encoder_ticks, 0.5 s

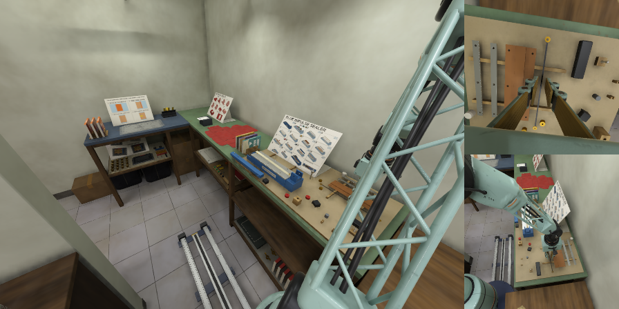R joints 76 30 118 0 32 -76, 188 -634 50, 0 0 -100, 0 100 0, 21. Torso joints 46. Base. Camera 56 162 648, 72 -45 -53, -53 -85 0
2914,2392,3387,2050,2414,1181,21,46,0,0,2048

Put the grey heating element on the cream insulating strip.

2914,2399,3390,2051,2403,1180,12,46,0,0,2048
